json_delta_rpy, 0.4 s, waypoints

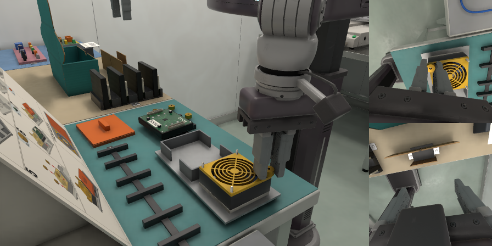R 323 -433 1059, 0 0 -100, 0 -100 0, 94. L 403 370 915, 1 0 -100, 93 -36 1, 17. Base. Camera 698 618 1173, -46 -77 -45, -85 52 -2

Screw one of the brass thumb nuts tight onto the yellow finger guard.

{"right": {"position": {"x": 0.3, "y": -0.3, "z": -0.2}, "rotation": {"roll": 0.0, "pitch": -0.1, "yaw": 0.0}}, "left": {"position": {"x": -0.1, "y": 0.0, "z": 1.1}, "rotation": {"roll": 0.0, "pitch": -0.1, "yaw": -0.1}, "grip": 0.36}, "base": {"forward": 0.0, "left": -0.1, "turn_left": 0.0}}
